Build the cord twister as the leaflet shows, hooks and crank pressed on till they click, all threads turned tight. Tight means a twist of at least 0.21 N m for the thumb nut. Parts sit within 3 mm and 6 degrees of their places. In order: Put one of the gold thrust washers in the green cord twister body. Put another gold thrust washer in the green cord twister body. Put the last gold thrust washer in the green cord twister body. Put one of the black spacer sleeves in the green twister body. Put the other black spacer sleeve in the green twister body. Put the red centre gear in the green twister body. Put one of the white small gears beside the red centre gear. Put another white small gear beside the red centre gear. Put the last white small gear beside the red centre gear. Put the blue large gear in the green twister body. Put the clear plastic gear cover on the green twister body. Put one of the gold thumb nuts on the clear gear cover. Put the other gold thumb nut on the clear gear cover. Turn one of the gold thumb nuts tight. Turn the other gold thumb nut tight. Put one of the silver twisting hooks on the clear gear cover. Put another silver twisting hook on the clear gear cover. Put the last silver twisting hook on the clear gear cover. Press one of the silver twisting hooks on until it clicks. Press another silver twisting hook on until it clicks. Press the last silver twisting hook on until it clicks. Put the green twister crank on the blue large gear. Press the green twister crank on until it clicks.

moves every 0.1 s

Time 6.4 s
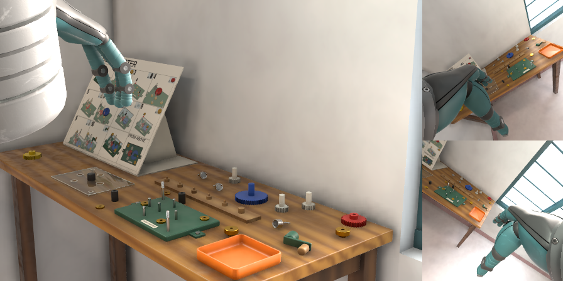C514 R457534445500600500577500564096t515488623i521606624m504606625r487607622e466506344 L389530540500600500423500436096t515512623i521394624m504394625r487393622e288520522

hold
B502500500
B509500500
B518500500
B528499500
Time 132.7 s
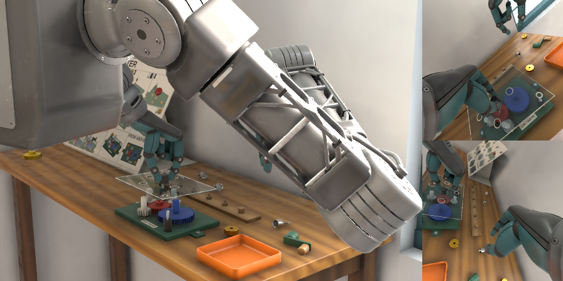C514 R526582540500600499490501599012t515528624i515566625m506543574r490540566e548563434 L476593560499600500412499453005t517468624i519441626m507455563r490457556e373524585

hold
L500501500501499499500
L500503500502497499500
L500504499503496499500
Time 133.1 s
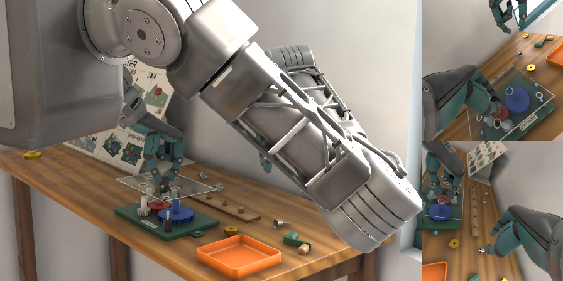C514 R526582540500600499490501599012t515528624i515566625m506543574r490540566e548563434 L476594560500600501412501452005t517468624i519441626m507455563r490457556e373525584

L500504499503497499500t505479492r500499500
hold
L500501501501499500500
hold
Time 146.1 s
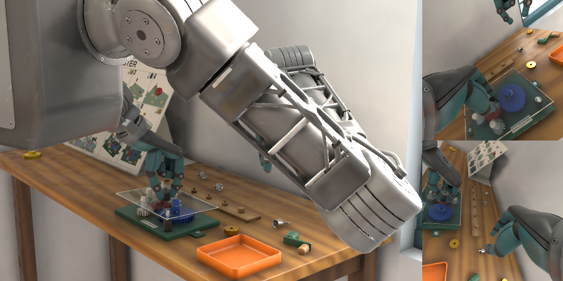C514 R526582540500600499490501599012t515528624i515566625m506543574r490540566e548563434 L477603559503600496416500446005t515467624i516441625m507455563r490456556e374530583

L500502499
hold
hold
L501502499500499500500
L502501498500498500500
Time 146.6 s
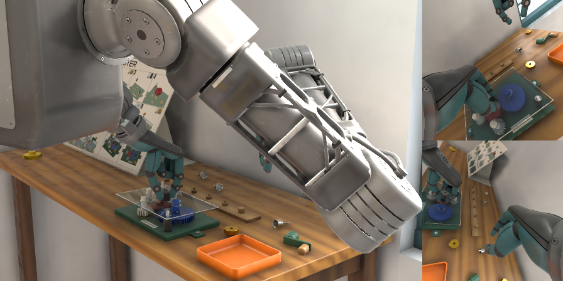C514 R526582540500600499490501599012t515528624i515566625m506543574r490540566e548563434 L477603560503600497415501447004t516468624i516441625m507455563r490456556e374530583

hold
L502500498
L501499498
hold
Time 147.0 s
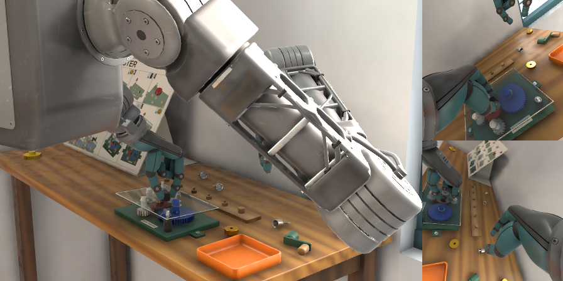C514 R526582540500600499490501599012t515528624i515566625m506543574r490540566e548563434 L477603559503600497416500445004t516467624i516441625m507455563r490456556e374531583

L501498499
hold
hold
hold
L501500499
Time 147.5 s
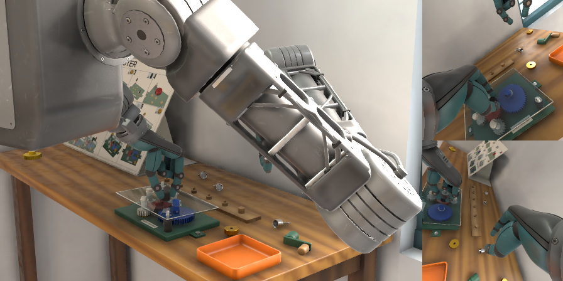C514 R526582540500600499490501599012t515528624i515566625m506543574r490540566e548563434 L477602559503600497416500445004t516467624i516441625m507455563r490456556e374530583

L501501499500501500500
L501502499
L501502499
L501502499
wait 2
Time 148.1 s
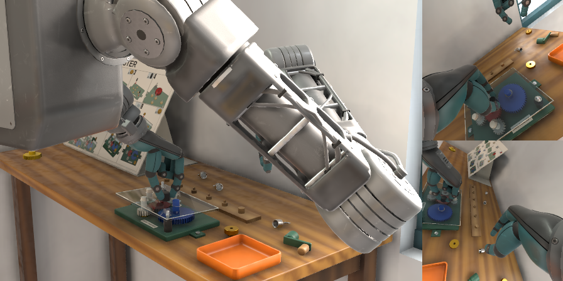C514 R526582540500600499490501599012t515528624i515566625m506543574r490540566e548563434 L477603559503600497416500446004t516467624i516441625m507455563r490456556e374531583

L500495499501501500500
L500487499502502500500
L500482499502502501500
L499481500502502501500
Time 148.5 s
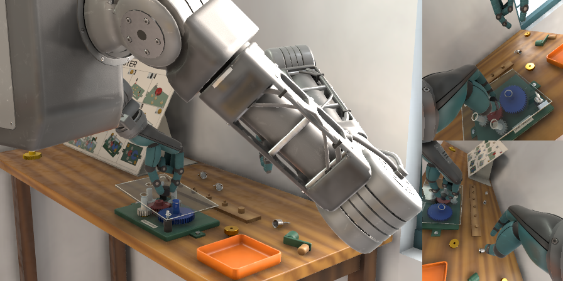C514 R526582540500600499490501599012t515528624i515566625m506543574r490540566e548563434 L477599559502600499414501448004t517467624i516441625m507455563r490456556e374529584

L499482500502502501500e500488503
L499484501503502501500e501488503
L499490500t500480493
L500496500
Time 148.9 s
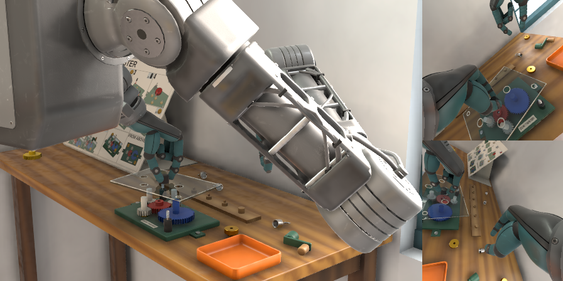C514 R526582540500600499490501599012t515528624i515566625m506543574r490540566e548563434 L476593559501600502413502450004t521467624i516441625m507455563r490456556e374525585

L500499500
hold
Lt498481492
L500501501500502500500
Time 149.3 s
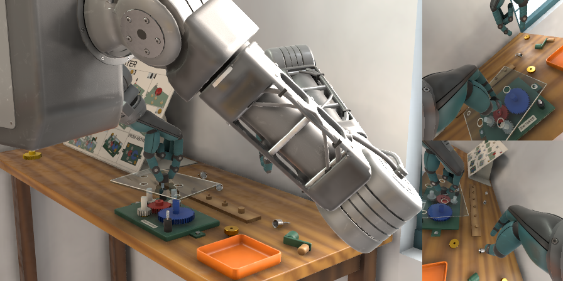C514 R526582540500600499490501599012t515528624i515566625m506543574r490540566e548563434 L476592559501600502413501450004t520467624i516441625m507455563r490456556e374525585

L500502501500505500500
L500502501500506500500
L500501500500506500500
L500502500500506500500
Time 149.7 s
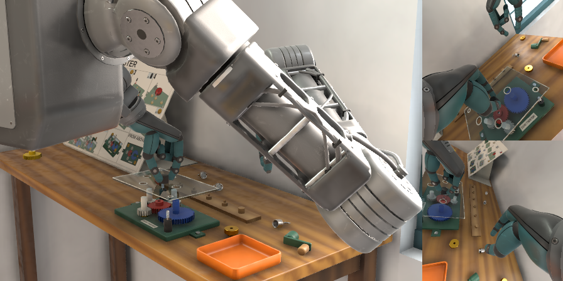C514 R526582540500600499490501599012t515528624i515566625m506543574r490540566e548563434 L476593560501600502410502456004t519467623i516441625m507455563r490456556e372524584

L500502501500506500500t499481493i504520492
L500502501500506500500
L500502501500506500500
L500502500500506500500
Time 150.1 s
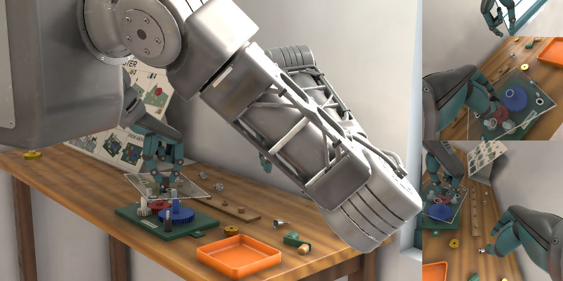C514 R526582540500600499490501599012t515528624i515566625m506543574r490540566e548563434 L476594560501600502407501464004t516467623i519441626m507455563r490456556e371523584

L500501501500506500500
hold
Lt506482494i500521491
hold
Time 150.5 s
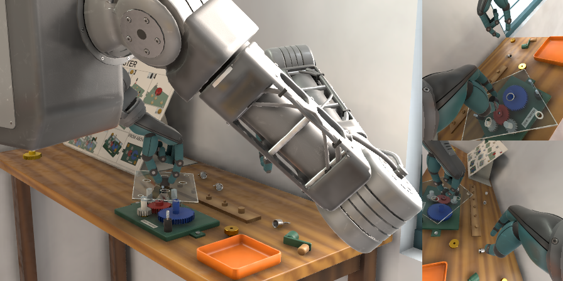C514 R526582540500600499490501599012t515528624i515566625m506543574r490540566e548563434 L476595560501600502405501470003t513466623i519441626m507455563r490456556e371523584

hold
L500506499500501499500t506480493i503520492
L500510499
L500511499
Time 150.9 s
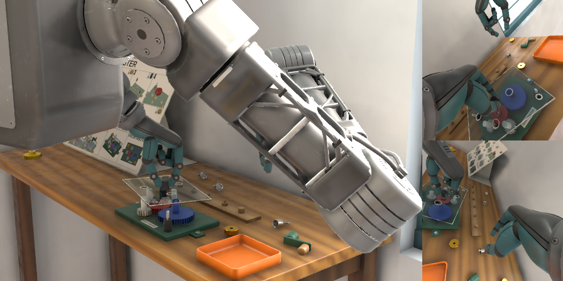C514 R526582540500600499490501599012t515528624i515566625m506543574r490540566e548563434 L476597560502600501404502471004t518467624i520441626m507455563r490456556e370524584

L501507500
L500506500
L499506500
hold
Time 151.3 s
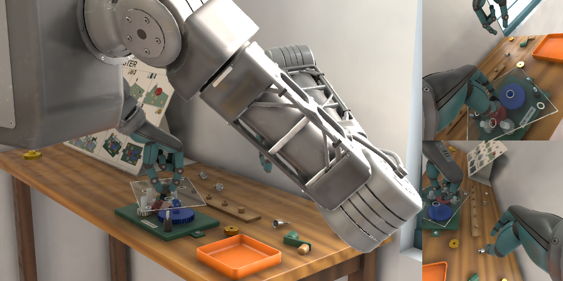C514 R526582540500600499490501599012t515528624i515566625m506543574r490540566e548563434 L477599560502600502404503471004t517467624i521442625m507455563r490456556e371525584

L499505500
hold
hold
L499500500
L499496500
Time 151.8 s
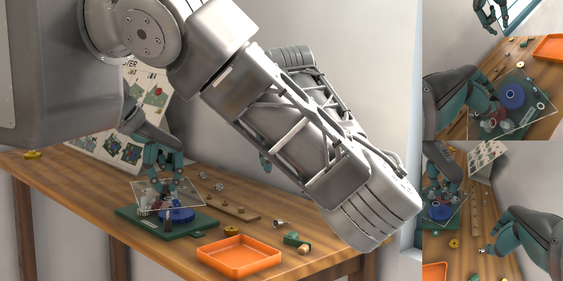C514 R526582540500600499490501599012t515528624i515566625m506543574r490540566e548563434 L476598560502600501404503471004t517467624i521442626m507455563r490456556e370525584

L499496500t505480493i499520491
L500497500
hold
hold
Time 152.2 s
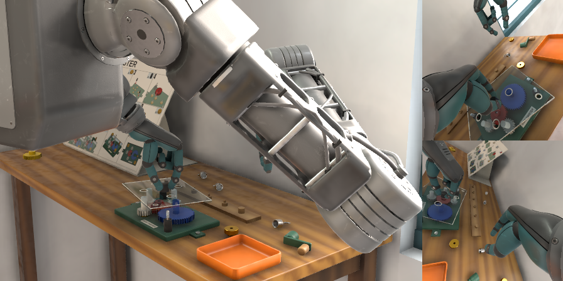C514 R526582540500600499490501599012t515528624i515566625m506543574r490540566e548563434 L476598560502600502404502471003t520467624i518442625m507455563r490456556e370525584

L500494500t501481493i501519492e501494501
L500490500
L500487501t496488495i502513494
L500490500
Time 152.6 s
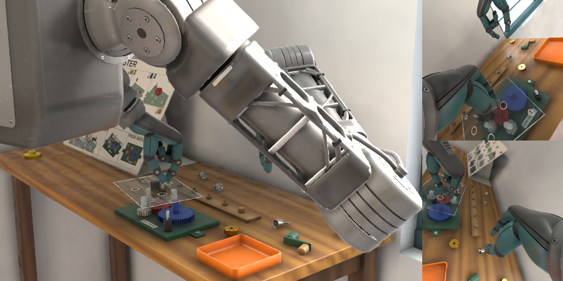C514 R526582540500600499490501599012t515528624i515566625m506543574r490540566e548562434 L476594560502600502404502471000t521459622i518450623m507455563r490456556e370522584

L500494500t494504503i499496503m499501511r500503510
L500498500t495503503
Lt496501502i498499502r500502508
Lt499496500i500503500
